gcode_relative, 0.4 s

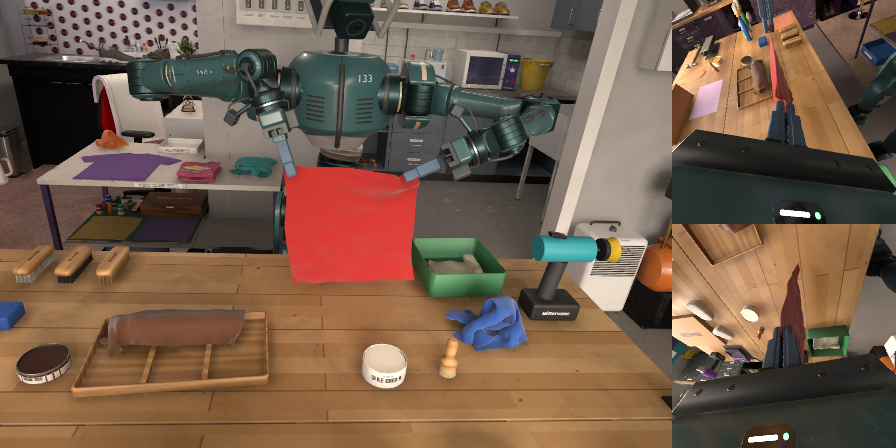R 465 -108 302, 20 33 -92, -98 0 -21, 2. L 462 136 299, 0 -88 -47, -87 23 -44, 2. Base. Camera 1352 -60 604, -90 5 -43, 3 100 6

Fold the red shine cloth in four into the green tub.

T1 G91 G1 X0.2 Y-2.6 Z-2.3 A-1.3 B0.2 C-0.3 S3.3
T2 G91 G1 X2.0 Y-0.3 Z-10.3 A0.0 B0.0 C0.0 S0.0
